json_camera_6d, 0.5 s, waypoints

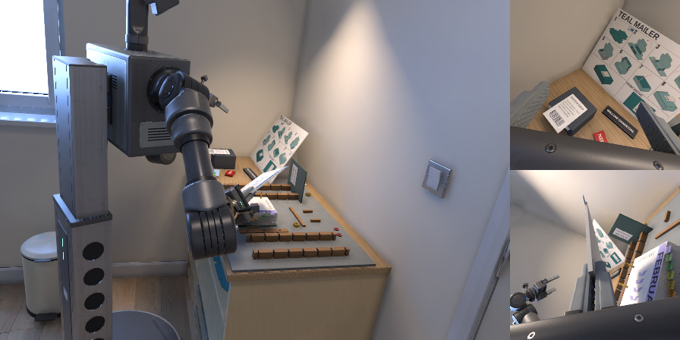R -13 71 1249, 44 -38 81, 48 86 15, 4. L -180 -292 1772, 47 29 83, 79 27 -55, 110. Base. Camera 652, 12 -94 -33
{"right": {"position": [-0.013, 0.071, 1.249], "rotation": [0.761, -0.325, -0.561, 0.480, 0.864, 0.150], "gripper": 0.004}, "left": {"position": [-0.180, -0.292, 1.772], "rotation": [0.387, -0.917, 0.100, 0.791, 0.274, -0.548], "gripper": 0.110}, "base": [0.000, 0.000, 0.000]}

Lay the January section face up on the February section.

{"right": {"position": [-0.060, 0.090, 1.317], "rotation": [0.658, 0.188, -0.729, 0.026, 0.962, 0.271], "gripper": 0.000}, "left": {"position": [-0.181, -0.292, 1.772], "rotation": [0.387, -0.917, 0.100, 0.791, 0.274, -0.548], "gripper": 0.110}, "base": [0.000, 0.000, 0.000]}
